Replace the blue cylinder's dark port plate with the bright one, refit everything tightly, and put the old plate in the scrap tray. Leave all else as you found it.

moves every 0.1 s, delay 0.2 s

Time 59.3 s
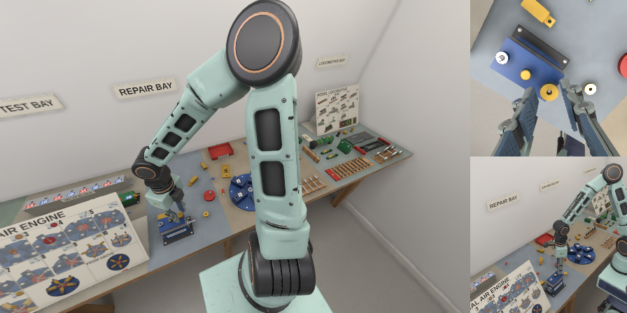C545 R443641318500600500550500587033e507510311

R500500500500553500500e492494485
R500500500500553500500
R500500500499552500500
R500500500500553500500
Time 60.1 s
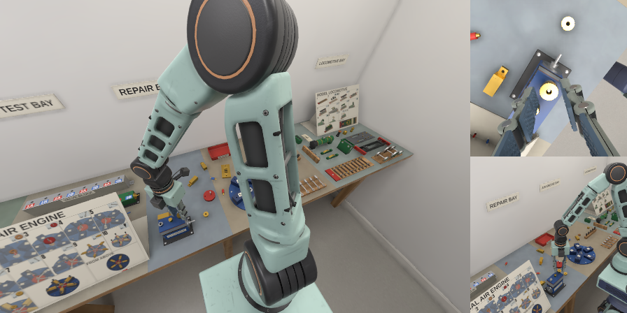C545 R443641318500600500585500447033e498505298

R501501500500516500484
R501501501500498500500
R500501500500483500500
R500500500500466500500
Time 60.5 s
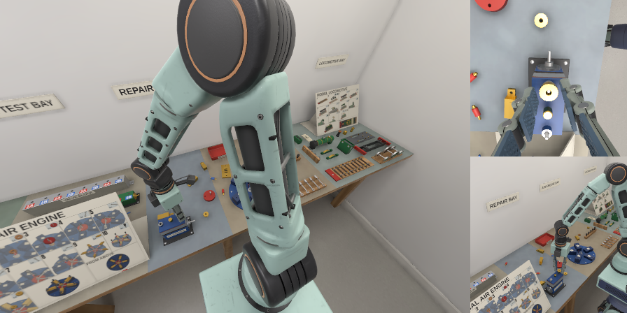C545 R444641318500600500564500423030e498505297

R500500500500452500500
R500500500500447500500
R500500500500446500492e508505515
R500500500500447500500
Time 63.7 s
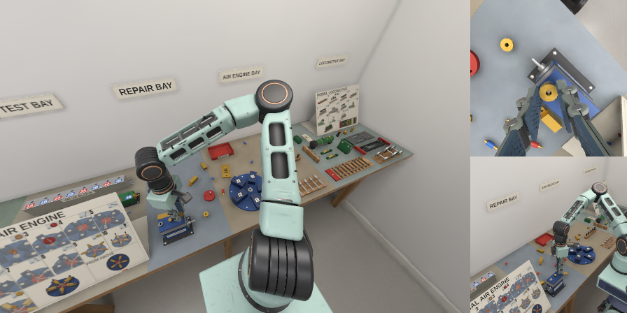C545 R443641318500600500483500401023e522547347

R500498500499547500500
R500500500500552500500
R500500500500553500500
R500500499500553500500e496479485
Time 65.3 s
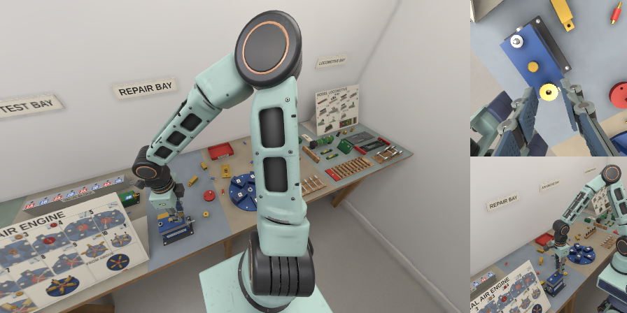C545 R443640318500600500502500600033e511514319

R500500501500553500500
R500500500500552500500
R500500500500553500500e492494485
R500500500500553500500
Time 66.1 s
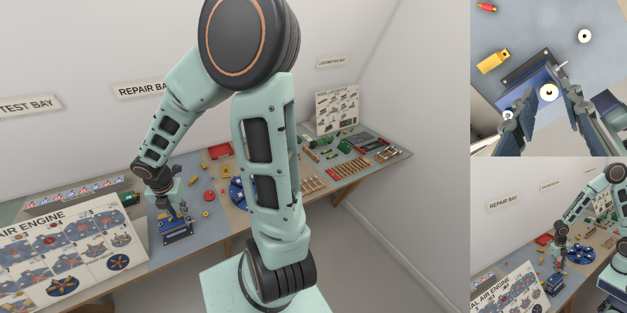C545 R443640318500600500599500484033e500506301

R500501500500550500500e495498493
R500502500500534500500
R500502500500515500484
R500501500500498500500
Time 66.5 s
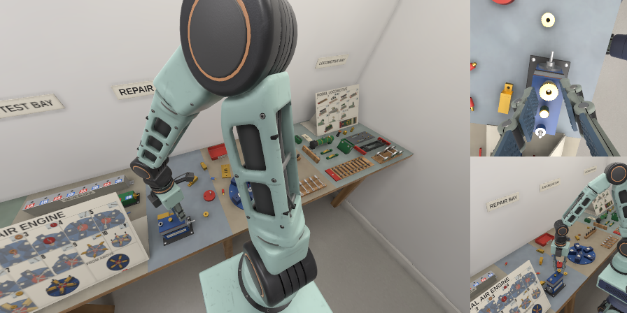C545 R443641318500600500567500425033e498505297

R500500500500483500500
R500500500500466500500
R500500500500453500500
R500500500500447500492
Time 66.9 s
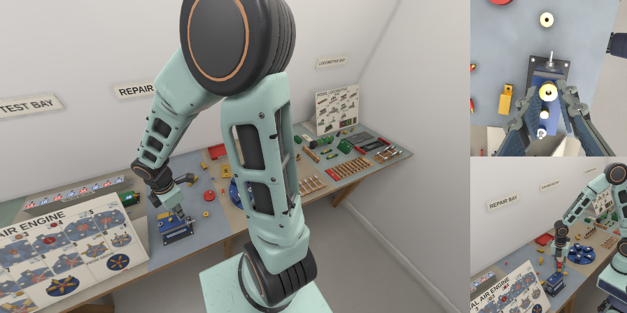C545 R444641318500600500577500436023e498505298

R500500501500446500500e509504515
R500500501500446500500
R500500501500446500500
R500500500500446500500e511507518
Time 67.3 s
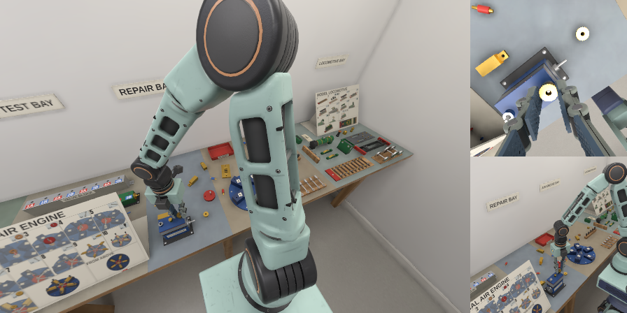C545 R444641318500600500598500519023e502507304

R499500500500446501500
R499500500500446500500
R499500500500446500500
R499500500499447500500e513512523
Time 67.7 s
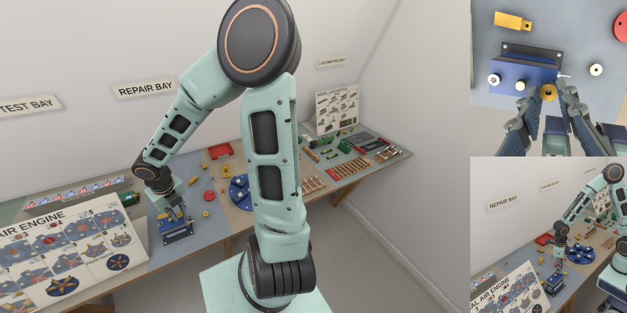C545 R443641318500600500552499585023e506510312

R499500500499446501500
R499500500499446501500
R499500500500446500500e513518526
R499499500500447500500
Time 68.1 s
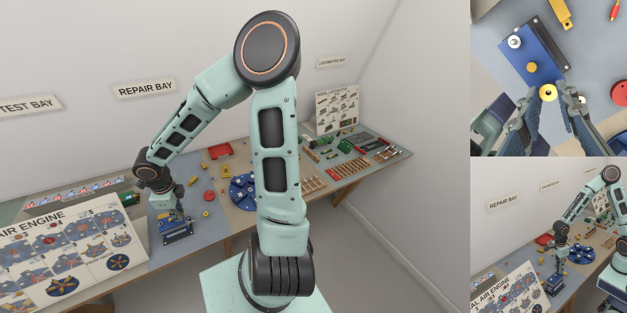C545 R444641318500600500474500597023e511516321

R499499500499447500500
R499499500499447500500
R499499500499446500500e510522523
R500499500499446501500
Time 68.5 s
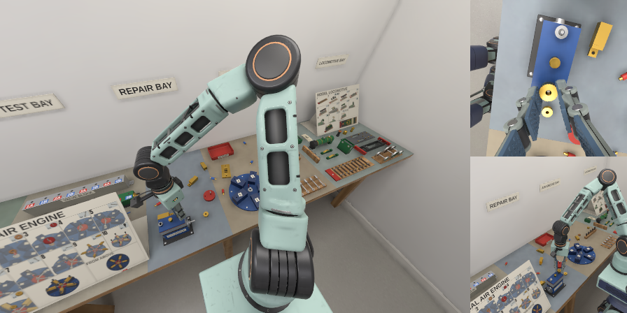C545 R443641318501600500412500548023e516524331

R500499500500446501500
R500499499500447500500e507524518
R500499500500447500500
R500499500499446500500
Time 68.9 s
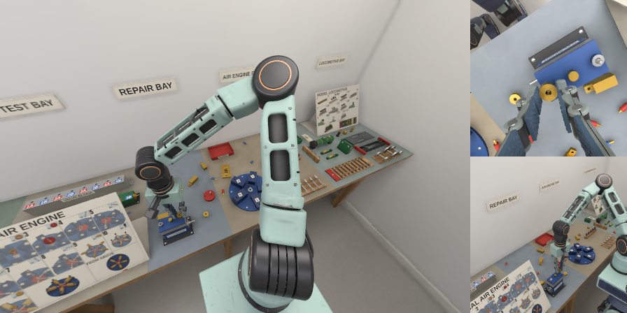C545 R443641318500600501405501469023e520534340

R500499500500445500500
R500499500500445501500e505523514
R500499500499450501500
R500499500499469500500
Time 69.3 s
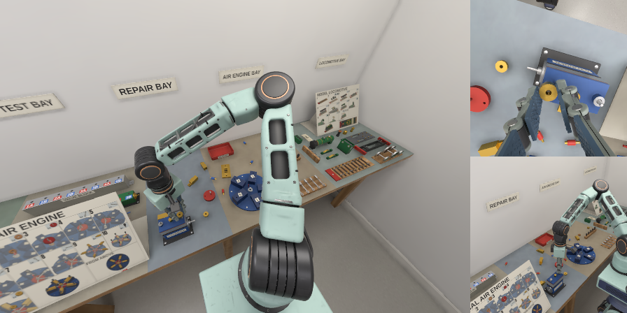C545 R443641318500600501458501409023e522544346

R500499500500489500500
R500499500500498500500
hold
hold
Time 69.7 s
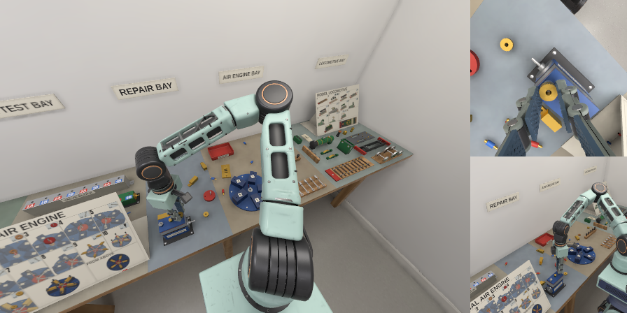C545 R443641318500600500485500401023e522547347

R500499500500509500510
R500498500500519500500
R500497500500533500500e499488493
R501498500500547500500
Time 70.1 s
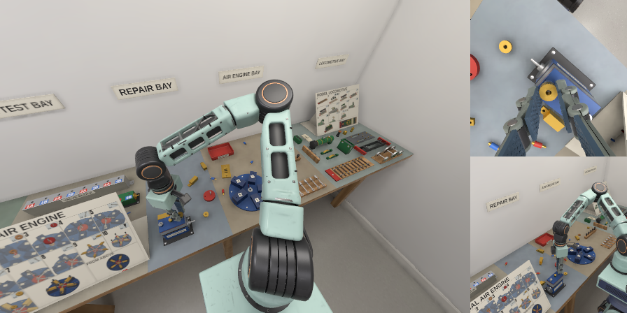C545 R443641318500600500471500404030e522545346

R501499500500552500500
R500500499500553500500e496480487
R500500499500554500500
R500500500499553500500
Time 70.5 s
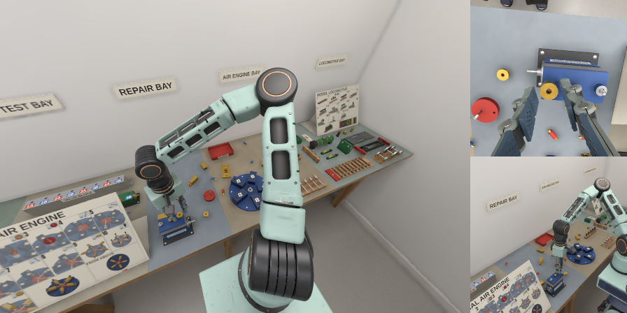C545 R443640318500600501414500449033e521536341

R500500500499553500500
R499500500500553500500e492479482
R500500500500553500500
R500500500500554500500
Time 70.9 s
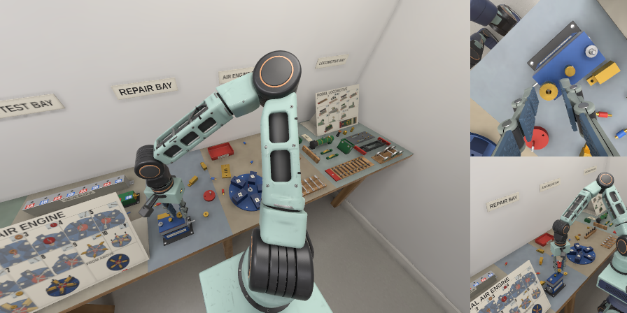C545 R443640318500600500404500527033e518527334

R500500500500554499500e490480478
R500500499500552499500
R500500500500552500500
R500499500500553500500e491484478
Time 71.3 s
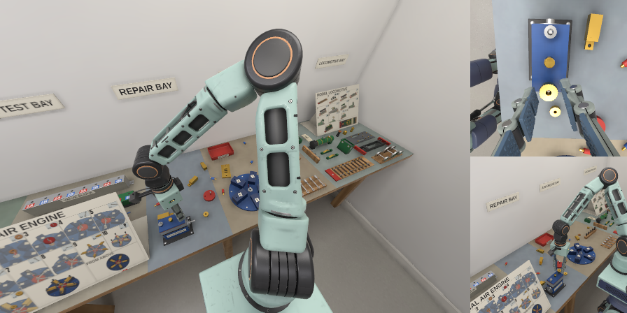C545 R443640318501600500445500583033e514520326

R500500500500553500500
R500500501500553500500
R500500500500553500500e490488480
R500500500500553500500
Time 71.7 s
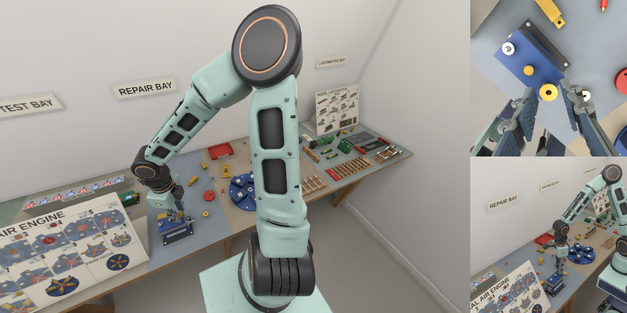C545 R443640318500600500531500595033e508511314

R501500500500553500500
R500500500500554500500
R500500499500553500500e492494486
R500500500500553500500
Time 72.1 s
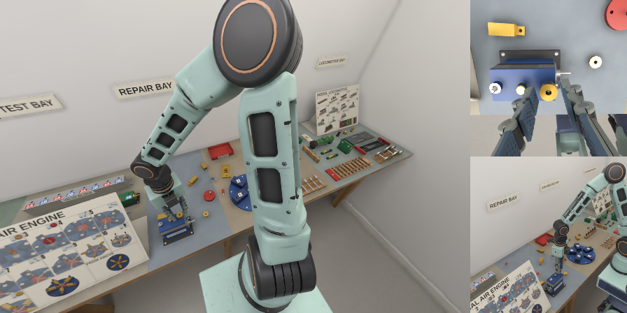C545 R444640318500600500586500552033e505508307

R500500500500552500500
R500500500500552500500
R500500500500553500500
R500501500500551500500
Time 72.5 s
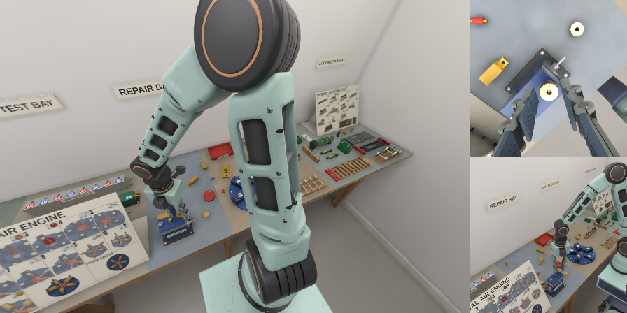C545 R444640318500600500594500465033e500505299

R500502500500534500500
R500502500500515500484
R500501500500497500500e502501504
R500500500500483500500e504502507
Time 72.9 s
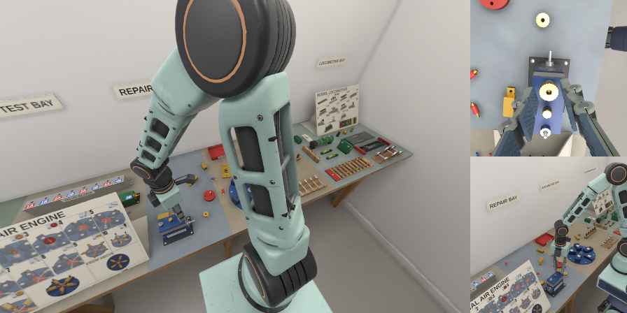C545 R443641318500600500564500423033e497505296

R501500500500466500500
R500500501500453500500
R500500501500447500500
R500500501500446500492e509504514
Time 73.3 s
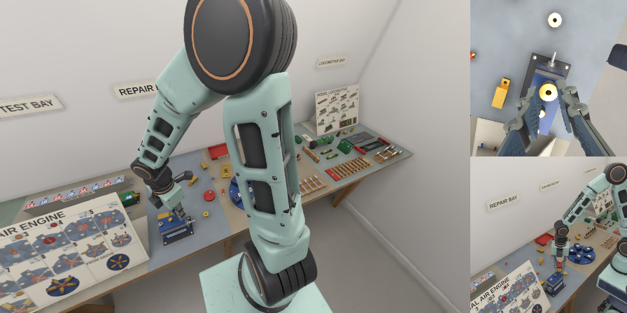C545 R444641318500600500587500451023e499505299

R500500501500446500500
R500500501500445500500
R499500501500446500500e510507518
R499500501500447500500
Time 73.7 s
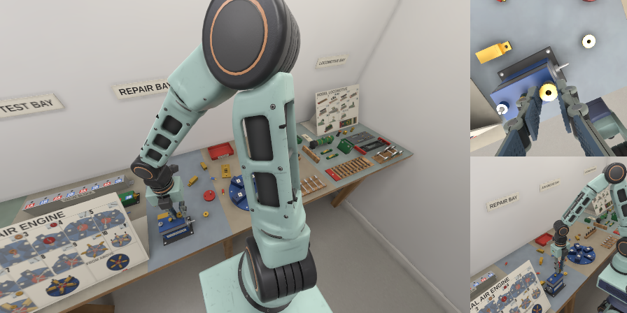C545 R444641318500600500592500540023e503507306

R499500501500446501500
R499500500500446501500e512510522
R499499500500447500500
R499499500500445500500
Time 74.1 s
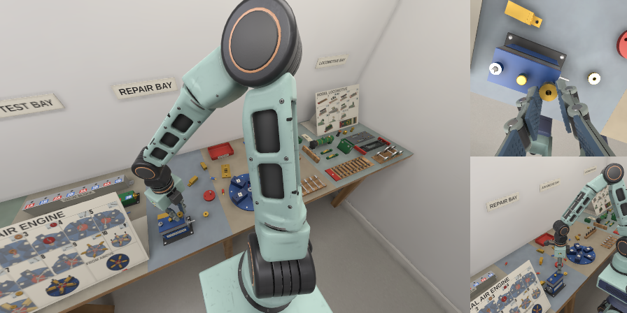C545 R444641318500600500535500594023e508511314

R499499500500446501500e513517525
R499499500499447501500
R499499500499446500500
R499499500500447500500
